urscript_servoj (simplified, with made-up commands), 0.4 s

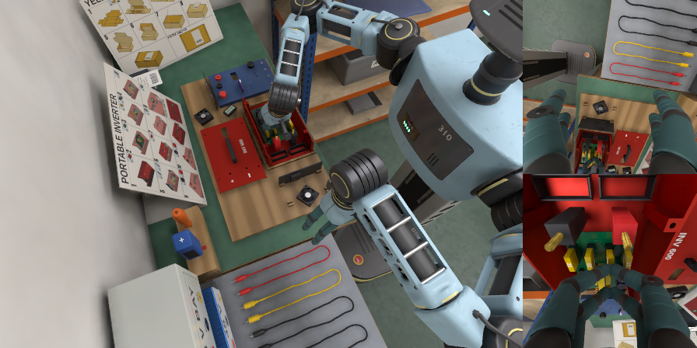R joints 75 66 -82 127 -111 108 -122, 382 -305 81, 2 -38 -93, 100 3 1, 0, tips 19 -5 130, 19 6 130, -19 7 130, -19 -5 130. L joints 102 38 -79 115 -73 102 91, 377 95 233, 0 0 -100, 98 18 0, 112, tips 19 66 131, 19 -66 131, -19 -66 131, -19 66 131. Torso joints 680. Base. Camera 563 249 896, -9 -43 -90, -94 33 -6
right: servoj([1.3091, 1.1475, -1.4381, 2.2153, -1.9290, 1.8769, -2.1333])
right: rq_move(255)
right: set_thumb([0.019, -0.005, 0.130])
right: set_index([0.019, 0.006, 0.130])
right: set_middle([-0.019, 0.007, 0.130])
right: set_ring([-0.019, -0.005, 0.130])
left: servoj([1.7778, 0.6567, -1.3813, 2.0094, -1.2826, 1.7821, 1.5823])
left: rq_move(0)
left: set_thumb([0.019, 0.066, 0.131])
left: set_index([0.019, -0.066, 0.131])
left: set_middle([-0.019, -0.066, 0.131])
left: set_ring([-0.019, 0.066, 0.131])
set_torso([0.680])
set_base([0.000, 0.000, 0.0000])

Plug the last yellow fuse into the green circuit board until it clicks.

right: servoj([1.2822, 1.1402, -1.4618, 2.1986, -1.9636, 1.8500, -2.1349])
right: set_thumb([0.019, 0.005, 0.125])
right: set_index([0.019, -0.009, 0.122])
right: set_middle([-0.019, -0.009, 0.122])
right: set_ring([-0.019, 0.010, 0.122])
left: servoj([1.7775, 0.6528, -1.3824, 1.9998, -1.2834, 1.7837, 1.5768])
set_base([0.000, 0.000, 0.0001])
